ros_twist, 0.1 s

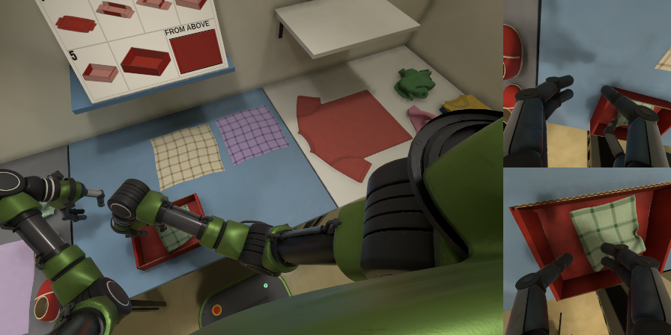R 422 177 74, -1 -18 -98, -7 -98 18, 40, tips 0 -29 145, 12 28 147, -12 28 147. L 539 322 134, 0 0 -100, 18 -98 0, 40, tips 0 29 145, 12 -28 147, -12 -28 147. Base. Camera 95 -25 842, 46 -21 -86, -41 -91 0

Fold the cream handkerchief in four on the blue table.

right_twist: {linear: {x: 0.026, y: -0.035, z: 0.065}, angular: {x: 0.22, y: -0.02, z: -0.17}}
right_gripper: {position: 0.040}
right_thumb: {thumb_x: 0.000, thumb_y: 0.000, thumb_z: 0.000}
right_index: {index_x: 0.000, index_y: 0.000, index_z: 0.000}
right_middle: {middle_x: 0.000, middle_y: 0.000, middle_z: 0.000}
left_twist: {linear: {x: 0.000, y: 0.000, z: 0.000}, angular: {x: 0.00, y: 0.00, z: 0.00}}
left_gripper: {position: 0.040}
left_thumb: {thumb_x: 0.000, thumb_y: 0.000, thumb_z: 0.000}
left_index: {index_x: 0.000, index_y: 0.000, index_z: 0.000}
left_middle: {middle_x: 0.000, middle_y: 0.000, middle_z: 0.000}
cmd_vel: {linear: {x: 0.000, y: 0.000}, angular: {z: 0.00}}
